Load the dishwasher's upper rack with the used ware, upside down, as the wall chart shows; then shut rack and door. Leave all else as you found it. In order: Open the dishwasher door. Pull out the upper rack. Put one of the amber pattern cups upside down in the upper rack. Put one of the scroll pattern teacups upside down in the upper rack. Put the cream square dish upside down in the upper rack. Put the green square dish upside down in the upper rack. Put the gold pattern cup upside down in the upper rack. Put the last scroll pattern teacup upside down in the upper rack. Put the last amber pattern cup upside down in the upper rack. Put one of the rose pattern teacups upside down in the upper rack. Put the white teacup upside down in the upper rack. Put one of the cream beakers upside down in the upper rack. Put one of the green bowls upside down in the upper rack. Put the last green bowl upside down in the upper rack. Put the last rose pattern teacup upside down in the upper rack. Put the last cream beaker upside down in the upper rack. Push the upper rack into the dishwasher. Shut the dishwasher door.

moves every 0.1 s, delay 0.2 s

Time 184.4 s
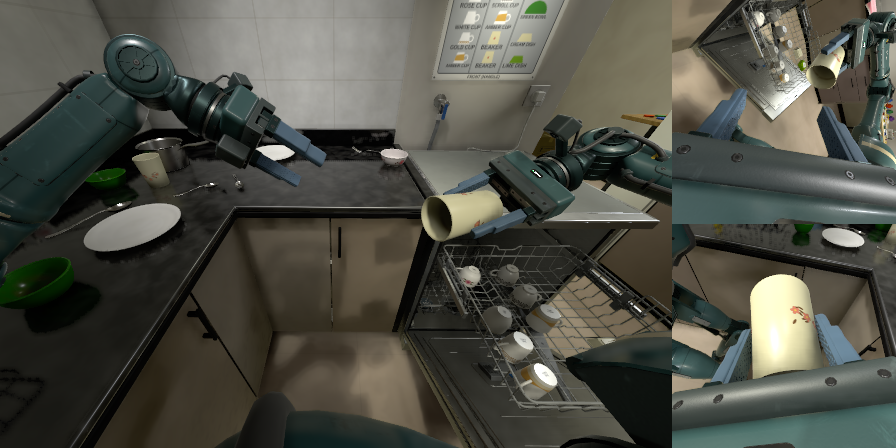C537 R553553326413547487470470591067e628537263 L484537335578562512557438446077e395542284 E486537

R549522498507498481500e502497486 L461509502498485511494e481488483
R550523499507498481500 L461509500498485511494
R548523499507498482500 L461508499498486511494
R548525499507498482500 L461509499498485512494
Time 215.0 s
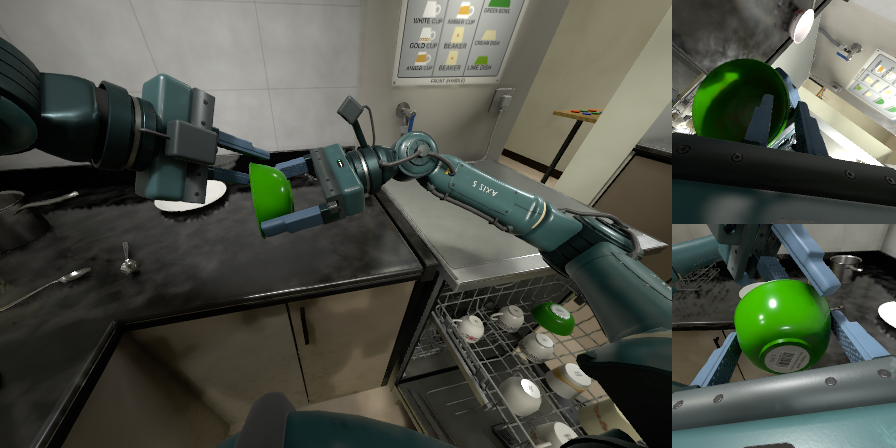C537 R472539318404519478475481595098e592558312 L473531326557551565514416553025e378534266 E486537

R519500504 L489490487
R533501505500500499500 L479486480500500500540
R545503502501499497500 L467487475499499501540
R553505497503498495500 L456493474497498503540
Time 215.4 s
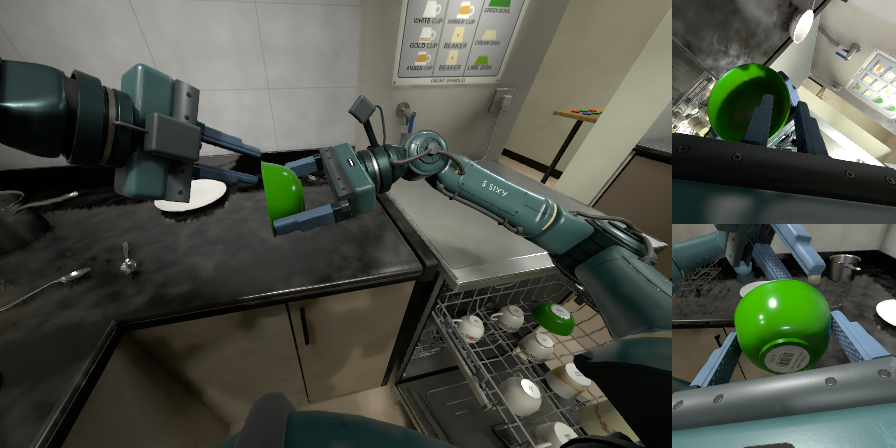C537 R480540319404520478475481595098e598559308 L468528321557551565514416553029e375533260 E486537

R555508492505497492500 L450500476495496505540
R556510491506496490500 L447507478493495507540
R556512490507496489500 L445510479492494509533
R556513490507496488500 L445511481492493509500
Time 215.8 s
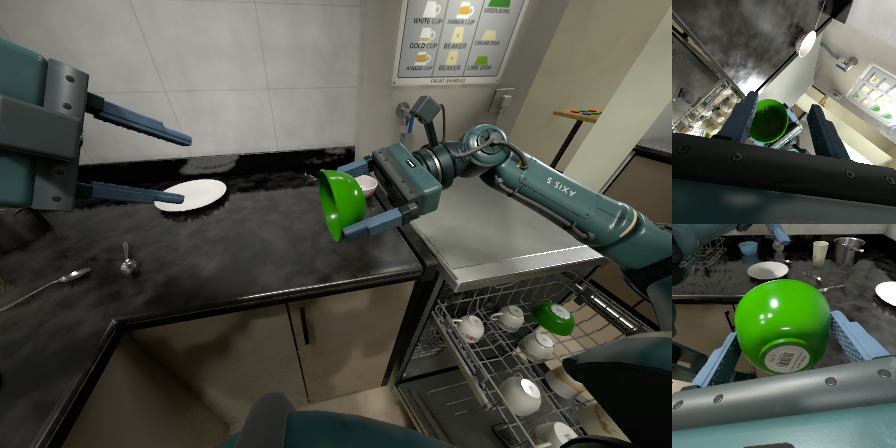C537 R503543317408531477470478593098e614554294 L448527311550558564516421559065e366535242 E486537

R556514490507496488500 L445511481492493509500
R556515491507496488500 L444512481492494509500
R556517491507496488500 L444512481492494509500
R556518492507496488500 L444512481491493509500
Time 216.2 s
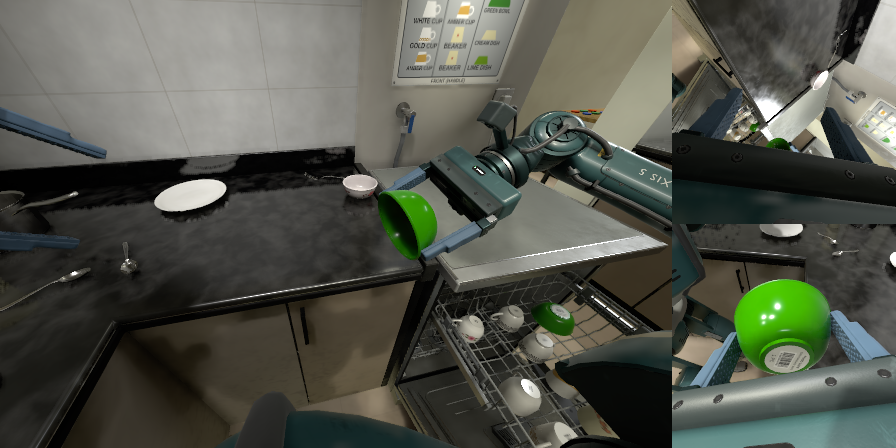C537 R526549313416549477461475589098e625543275 L425532303536571561520430569089e363537224 E486537

R556518493506496488500 L444512481491493509500
R556519494506495488500 L445512482492493509500
R556520494507496488500 L444513482492493509500
R556522494507496488500e499482470 L444513481492493509500
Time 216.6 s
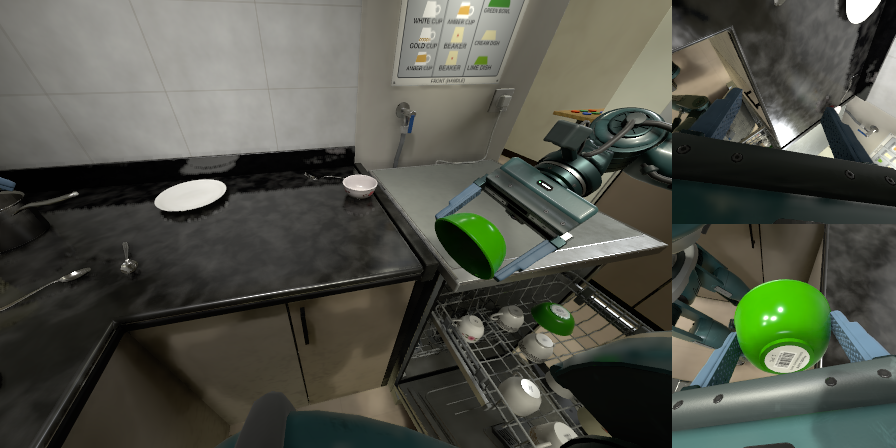C537 R550556310426564478452474584098e629531258 L401537295520581555521442578089e364538211 E486537

R556523495507496487500 L444512481492493509500
R555523497507496487500 L445512482492493509500
R555524498507496488500 L445513482492494509500
R555525498506496488500 L445513481492494510500
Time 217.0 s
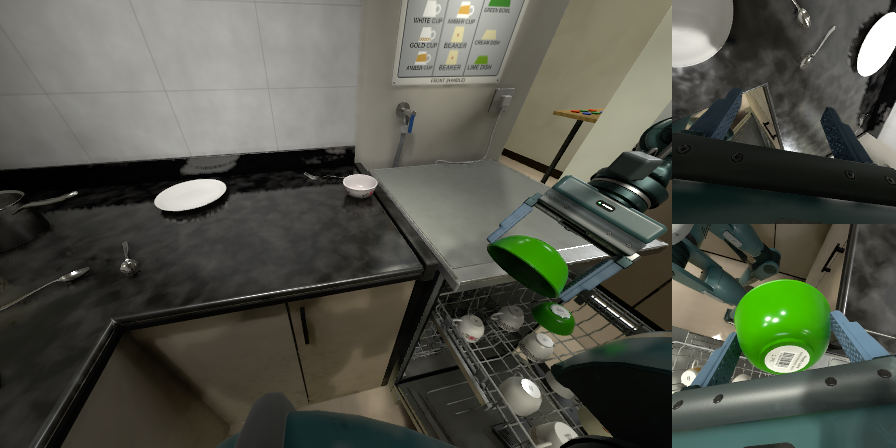C537 R576567308442579483442474577098e628523245 L374542286503589545519455587089e366538203 E486537

R555526498506497488500 L445513481492493510500e501502492
R553527500507497488500 L445513482492493509500e500503495
R552527501507496487500 L445512482492493509500
R552528502507496487500 L445512482492493509500
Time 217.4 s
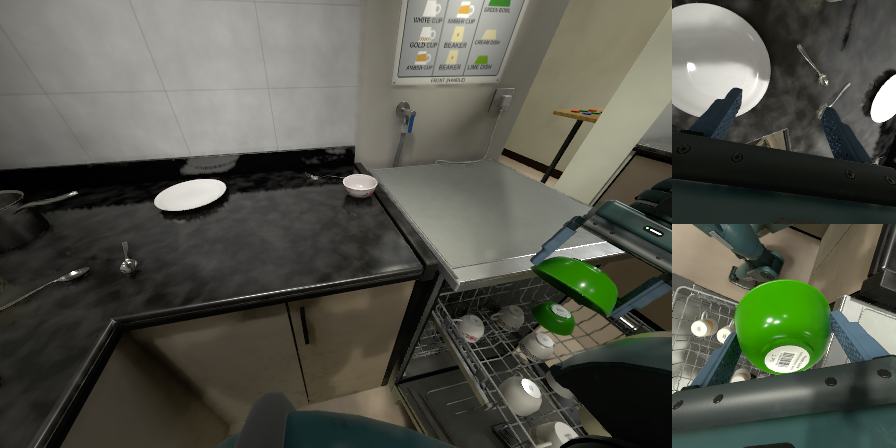C537 R596576307455588487435477573098e626520239 L354547279489593536516466593089e367539198 E486537

R552529502507496488500e500502496 L445513482492493509500
R551530503507497488500 L445514482493494509500
R550531504507497488500 L445513482493494510500
R549532505507496488500 L445513482492493510500
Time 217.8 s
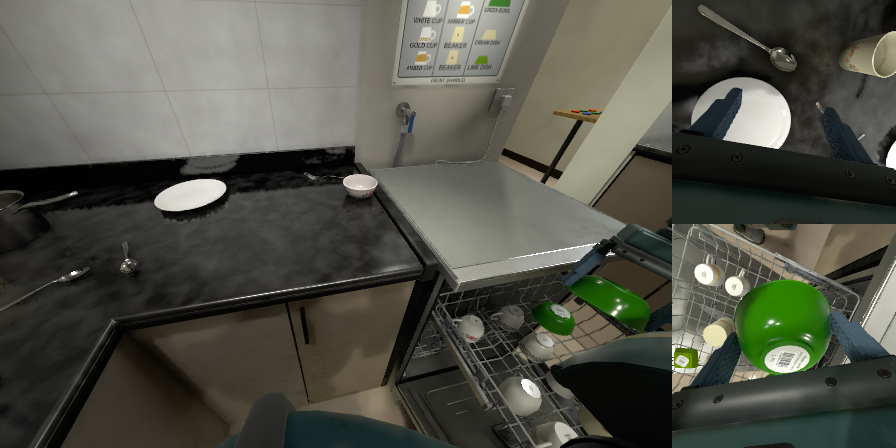C537 R618589308471596495428482567098e626520238 L330553271475594523511479597089e367539198 E486537

R548533506507496488500 L446513483492493510500
R547535507507497488500 L446514484493493510500
R546536508508497488500 L445514484493494510500
R544537509508496488500e504513510 L446515484493494509500
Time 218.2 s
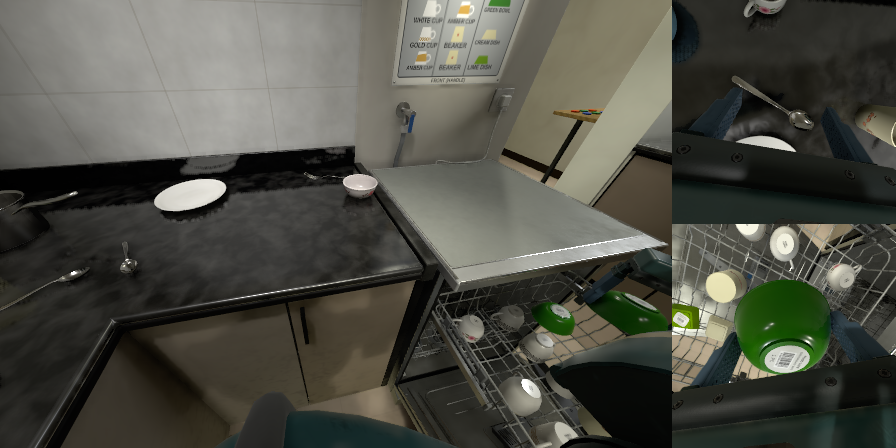C537 R639603310488599503422489562098e627522240 L307558263460591509503491600089e366539201 E486537

R543539509507496488500e504515513 L447516485494495507500
R540540510507497489500e504517517 L454516488496497506500
R538542511506498490500 L464515492498498504500
R534544511505498493500 L477511495
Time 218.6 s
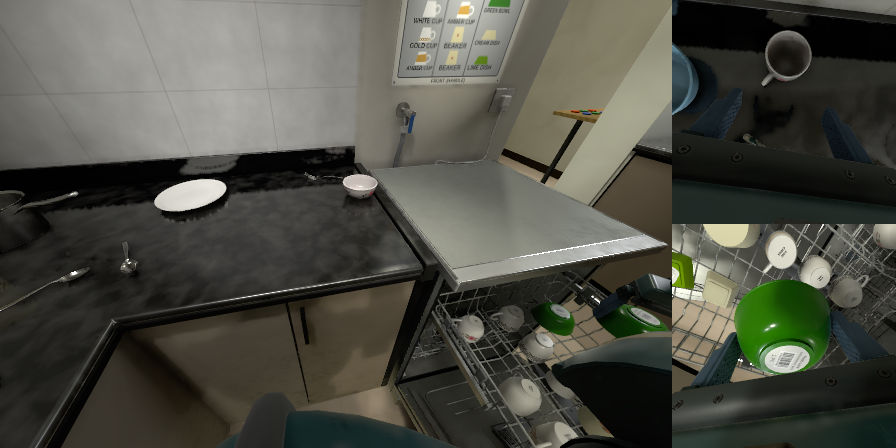C537 R657620313504599513418496557098e629528246 L285565257452588498496500600089e364540209 E486537

R530547511503499496500 L489505500
R524548511
R518548511
R511542509501500499500
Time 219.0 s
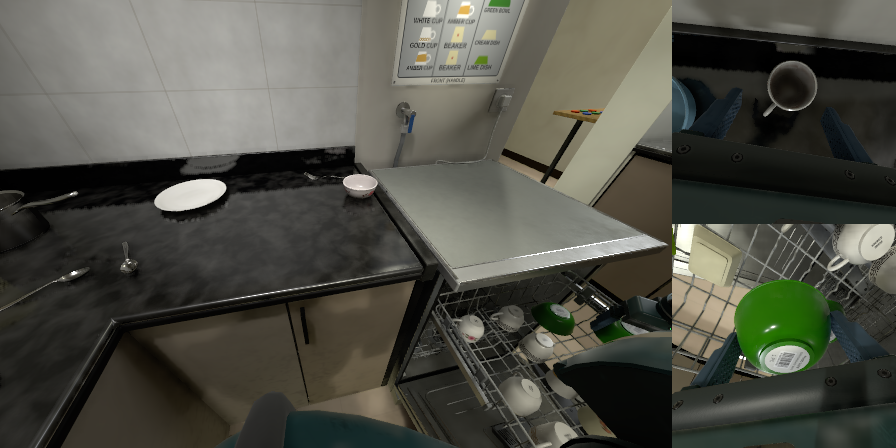C537 R670639317510598517416499555098e629539260 L279568255450587497495500600089e364541213 E486537

R506533507
R502521504
R500510502
hold
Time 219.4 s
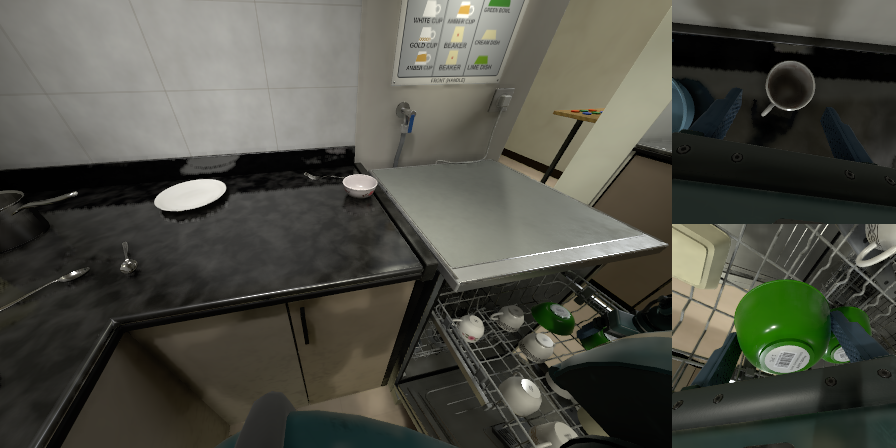C537 R674653320511598517416500555098e625550272 L279568255450587498495500600089e364541213 E486537

hold
hold
hold
R500510501 L493510503
R500519501 L485520505
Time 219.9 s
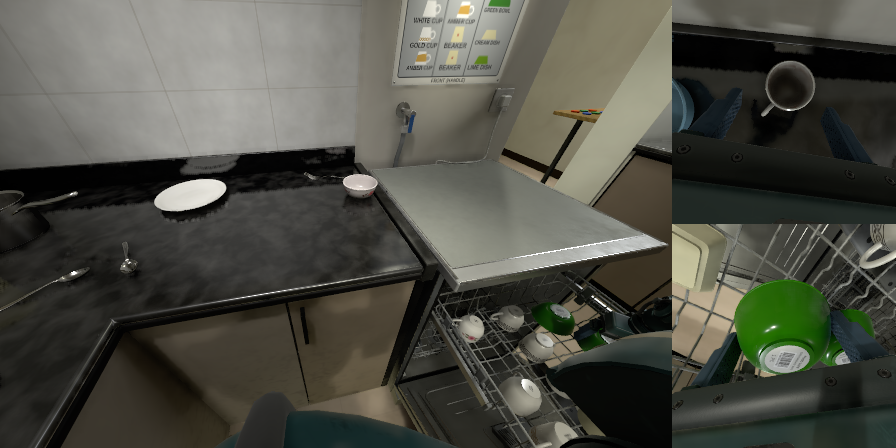C537 R674654320511598518416500555098e625550273 L279568256450587498495500600089e364541213 E486537

R500523501 L482525505
R501519501 L484524502
R501515500 L487520500
R501510500 L491515500
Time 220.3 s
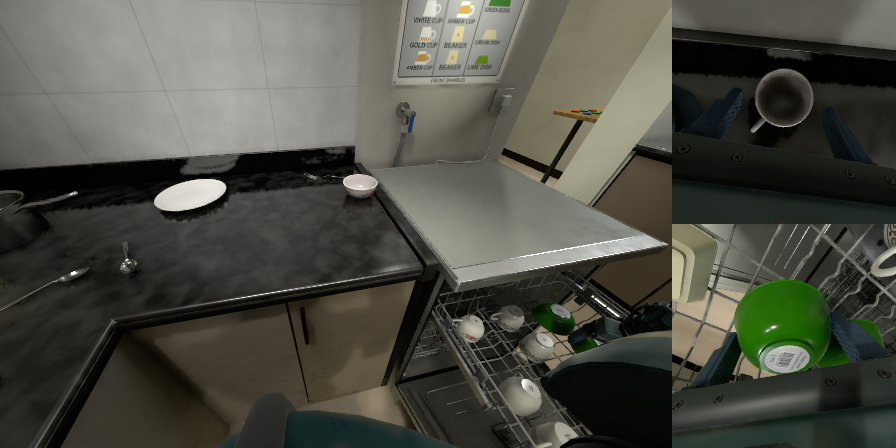C537 R674662320511598517416499555098e622559277 L273577257450587498495500600089e363543220 E486537

R501505501 L495507501
R500502500 L499502500
R500500500
R500500500500500500512 L500500499500500500494
